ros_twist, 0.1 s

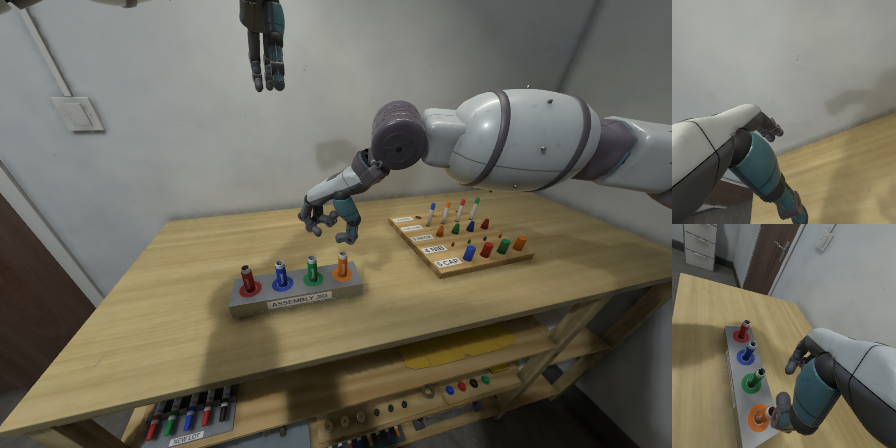R 638 -194 977, -1 0 -100, 81 59 0, 20, tips 24 30 133, 26 86 136, 9 54 92. L 819 -143 1276, 0 0 -100, -100 0 0, 119, tips 22 14 152, 30 -130 154, 6 -130 154. Base. Camera 257 -37 1262, 78 -36 -52, -41 -91 0

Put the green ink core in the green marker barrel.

right_twist: {linear: {x: 0.023, y: -0.239, z: 0.004}, angular: {x: 0.00, y: 0.00, z: 0.00}}
right_gripper: {position: 0.020}
right_thumb: {thumb_x: 0.000, thumb_y: 0.000, thumb_z: 0.000}
right_index: {index_x: 0.000, index_y: 0.000, index_z: 0.000}
right_middle: {middle_x: 0.000, middle_y: 0.000, middle_z: 0.000}
left_twist: {linear: {x: 0.000, y: 0.000, z: 0.000}, angular: {x: 0.00, y: 0.00, z: 0.00}}
left_gripper: {position: 0.119}
left_thumb: {thumb_x: 0.000, thumb_y: 0.000, thumb_z: 0.000}
left_index: {index_x: 0.000, index_y: 0.000, index_z: 0.000}
left_middle: {middle_x: 0.000, middle_y: 0.000, middle_z: 0.000}
cmd_vel: {linear: {x: 0.000, y: 0.000}, angular: {z: 0.00}}
